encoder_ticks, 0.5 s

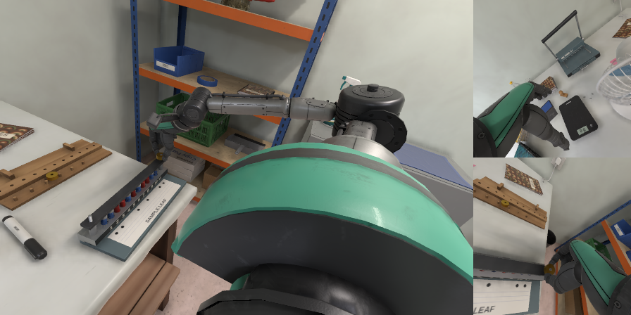R joints 75 112 -76 114 74 -41 33, 425 -542 837, 0 0 -100, 94 -34 0, 7, tips 15 32 123, 16 63 125, 6 45 63, -10 43 56, -22 42 51. L joints 104 53 -45 106 73 -109 41, 516 242 1132, 0 0 -100, -100 0 0, 96, tips 15 12 123, 21 -106 124, 4 -106 125, -13 -107 122, -28 -104 102. Torso joints 164. Base. Head -72 30. Camera 130 -86 1224, 15 -82 -55, -93 -31 22
2899,3327,1180,3343,2894,1583,2424,7,15,32,123,16,63,125,6,45,63,-10,43,56,-22,42,51,3230,2653,1538,3253,2877,810,2518,96,15,12,123,21,-106,124,4,-106,125,-13,-107,122,-28,-104,102,164,0,0,2048,1230,2390

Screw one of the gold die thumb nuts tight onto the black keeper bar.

2892,3295,1203,3391,2704,1427,2789,0,21,72,102,24,23,101,6,45,63,-10,43,56,-21,41,51,3230,2654,1538,3253,2877,810,2518,96,15,12,123,21,-106,124,4,-106,125,-13,-107,122,-28,-104,102,164,0,0,2048,1230,2390
